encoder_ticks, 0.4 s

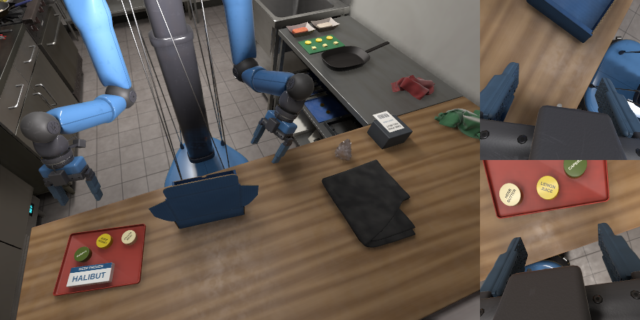R joints 31 1 120 7 -101 -17, 446 -401 935, 35 -7 -93, -19 -98 0, 87. L joints 10 4 113 33 -109 -69, 473 171 932, 16 -49 -86, -95 -31 0, 94. Torso joints 709. Base. Camera 920 -63 1553, -57 18 -80, 34 94 -3
2396,2061,3414,2126,895,1854,87,2164,2094,3329,2418,810,1258,94,709,0,0,2048

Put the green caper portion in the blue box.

2373,2135,3216,2073,1024,1972,51,2164,2094,3329,2419,810,1258,94,709,0,0,2048
